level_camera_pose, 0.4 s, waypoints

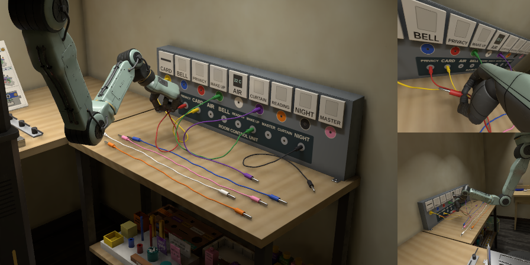R -118 717 1874, -3 96 27, 100 1 6, 0, tips 22 45 128, 25 63 131, 8 54 75, -14 52 67. Camera 1620, 0 39 92, 100 0 0
R470679718497596527600501506000t500500500i500500500m500500500r500500500

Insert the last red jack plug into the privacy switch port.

R476675721509597523592501460000t501510495i502490494m500499501r500499501
